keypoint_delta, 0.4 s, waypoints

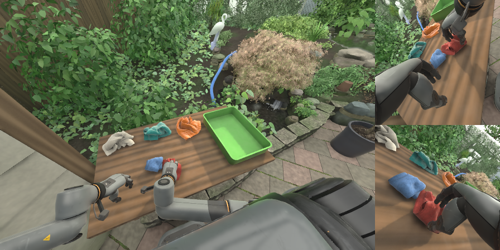R -96 675 268, 1 99 15, 5 -15 99, 48, tips 17 15 124, 26 79 125, 6 79 125, -15 79 121. L -288 620 163, -4 100 -8, -35 -9 -93, 44, tips 17 -16 123, 26 -77 125, 6 -77 125, -15 -77 121. Base. Camera 745, 0 73 68, 100 0 0

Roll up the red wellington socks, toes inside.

R498530482502504523505487528t500500500i500501500m500500500r500501500 L500500500498500496501501505t500500500i500501500m500500500r500500500 B500500500
